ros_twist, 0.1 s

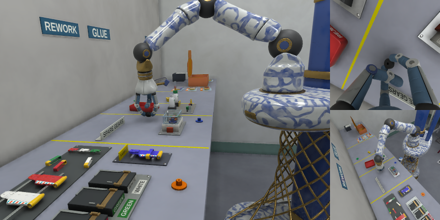R 533 -234 36, -7 -15 -99, 46 87 -17, 30, tips 0 29 103, 17 10 148, -19 9 148. Base. Camera 746 699 282, -28 -93 -25, -95 30 -4

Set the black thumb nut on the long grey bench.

twist: {linear: {x: -0.019, y: -0.015, z: 0.004}, angular: {x: -0.82, y: 0.43, z: 0.00}}
gripper: {position: 0.016}
thumb: {thumb_x: 0.000, thumb_y: 0.000, thumb_z: 0.000}
index: {index_x: 0.000, index_y: 0.000, index_z: 0.000}
middle: {middle_x: 0.000, middle_y: 0.000, middle_z: 0.000}
cmd_vel: {linear: {x: 0.000, y: 0.000}, angular: {z: 0.00}}
